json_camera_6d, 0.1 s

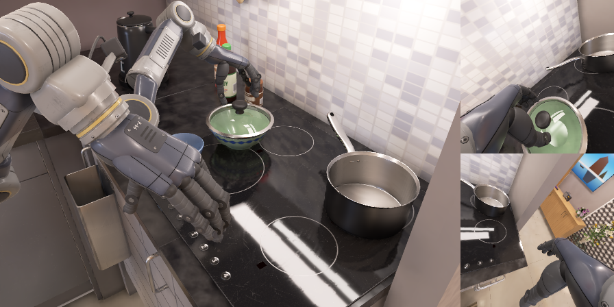R -69 72 464, 2 81 58, 98 10 -17, 96, tips 15 -12 123, 21 106 124, 4 106 125, -13 107 122, -28 104 102. L 23 -146 951, 18 87 45, -95 28 -16, 68, tips 15 -5 124, 21 -88 126, 4 -88 125, -12 -89 121, -27 -88 110. Camera 576, -2 -81 -58
{"right": {"position": [-0.069, 0.072, 0.464], "rotation": [0.200, -0.572, 0.796, 0.980, 0.100, -0.174], "gripper": 0.096, "thumb": [0.015, -0.012, 0.123], "index": [0.021, 0.106, 0.124], "middle": [0.004, 0.106, 0.125], "ring": [-0.013, 0.107, 0.122], "little": [-0.028, 0.104, 0.102]}, "left": {"position": [0.023, -0.146, 0.951], "rotation": [0.264, 0.399, -0.878, -0.947, 0.277, -0.159], "gripper": 0.068, "thumb": [0.015, -0.005, 0.124], "index": [0.021, -0.088, 0.126], "middle": [0.004, -0.088, 0.125], "ring": [-0.012, -0.089, 0.121], "little": [-0.027, -0.088, 0.110]}}

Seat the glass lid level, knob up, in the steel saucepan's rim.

{"right": {"position": [-0.069, 0.072, 0.465], "rotation": [0.200, -0.572, 0.795, 0.980, 0.100, -0.175], "gripper": 0.096, "thumb": [0.015, -0.012, 0.123], "index": [0.021, 0.106, 0.124], "middle": [0.004, 0.106, 0.125], "ring": [-0.013, 0.107, 0.122], "little": [-0.028, 0.104, 0.102]}, "left": {"position": [0.023, -0.151, 0.948], "rotation": [0.271, 0.346, -0.898, -0.937, 0.309, -0.164], "gripper": 0.068, "thumb": [0.015, -0.005, 0.124], "index": [0.021, -0.088, 0.126], "middle": [0.004, -0.088, 0.126], "ring": [-0.012, -0.089, 0.121], "little": [-0.029, -0.090, 0.109]}}
